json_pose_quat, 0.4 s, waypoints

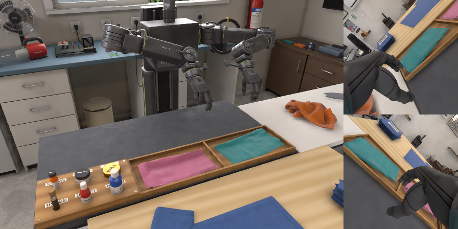R 531 -47 131, 9 1 -100, 99 7 9, 60, tips 13 3 104, 20 76 105, 5 76 105, -8 34 55, -18 34 49. L 533 173 132, 9 -1 -100, -99 7 -9, 60, tips 12 -3 105, 20 -75 105, 5 -76 105, -8 -33 55, -18 -33 50. Base. Camera 1355 -514 618, -81 32 -49, 38 93 -1
{"right": {"position": [0.531, -0.047, 0.131], "rotation": [0.031, 0.682, 0.730, 0.033], "gripper": 0.060, "thumb": [0.013, 0.003, 0.104], "index": [0.020, 0.076, 0.105], "middle": [0.005, 0.076, 0.105], "ring": [-0.008, 0.034, 0.055], "little": [-0.018, 0.034, 0.049]}, "left": {"position": [0.533, 0.173, 0.132], "rotation": [0.031, -0.680, 0.732, -0.034], "gripper": 0.060, "thumb": [0.012, -0.003, 0.105], "index": [0.020, -0.075, 0.105], "middle": [0.005, -0.076, 0.105], "ring": [-0.008, -0.033, 0.055], "little": [-0.018, -0.033, 0.050]}, "base": [0.000, 0.000, 0.000]}

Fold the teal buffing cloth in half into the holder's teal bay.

{"done": true}
